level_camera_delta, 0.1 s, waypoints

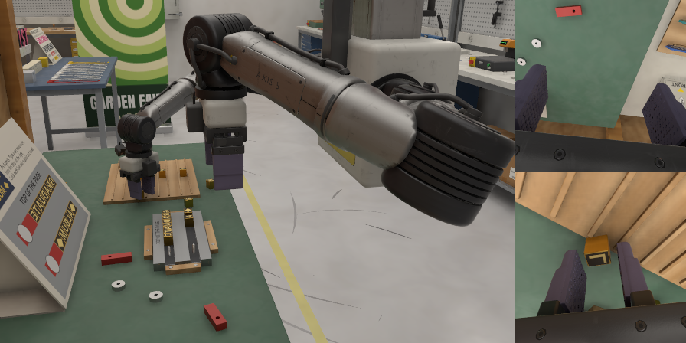R -310 517 1282, 0 100 0, 59 0 81, 33. L -49 241 689, 0 100 0, 19 0 -98, 94. Base. Camera 551, 0 34 94, 100 0 0

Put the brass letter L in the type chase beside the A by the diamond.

R500500500500500500477 L500500500 B501500500
